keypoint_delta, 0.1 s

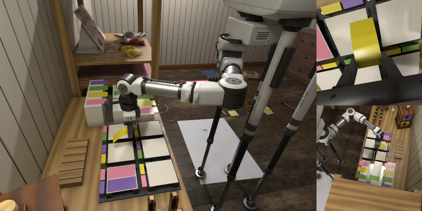R -103 544 622, -1 100 1, -19 -1 98, 50. Base. Camera 659, 2 55 83, 100 -4 0

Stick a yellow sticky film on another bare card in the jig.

R506514455498500504500500494 B500500500
